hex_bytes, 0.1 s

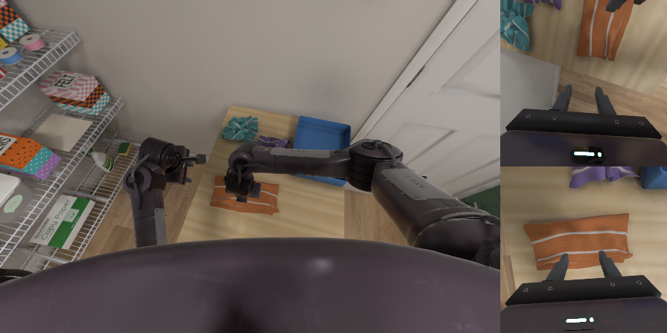R -15 702 279, 6 97 25, 99 -2 -17, 58. L -211 611 317, 6 97 25, -6 25 -97, 45. Base. Camera 1554, 0 87 49, 100 0 0

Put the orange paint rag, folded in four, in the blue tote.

80A7F783480080080078480080080080080080097D800800800
